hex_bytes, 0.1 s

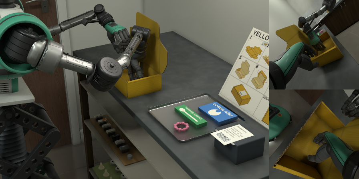R -18 830 1721, 17 92 -34, -40 38 83, 56, tips 15 11 125, 20 81 124, 4 83 125, -12 82 122, -28 85 109. L -94 757 1898, 27 91 -33, -48 42 77, 26, tips 15 -26 125, 21 -67 125, 4 -68 125, -12 -68 122, -28 -70 109. Base. Camera 1679, -2 45 89, 100 3 0

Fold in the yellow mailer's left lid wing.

80080080080080080046C8008008008008008008008008008008008008008008007708537CA90B797765BA7800800800800800800800800800800800800800800800800800800
